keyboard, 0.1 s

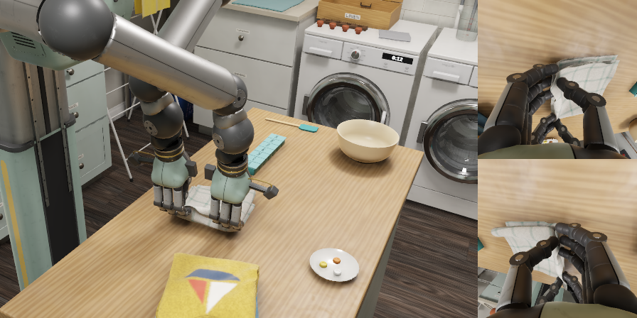R 24 659 895, 4 97 22, -34 22 -91, 0, tips 0 -7 143, 23 6 145, 0 11 147, -23 6 145. L -91 660 935, 12 98 19, 34 -22 92, 2, tips 0 8 143, 23 -7 145, 0 -13 146, -23 -8 145. Base. Camera 708, 3 50 87, 100 -6 0

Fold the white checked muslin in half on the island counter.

L> x2
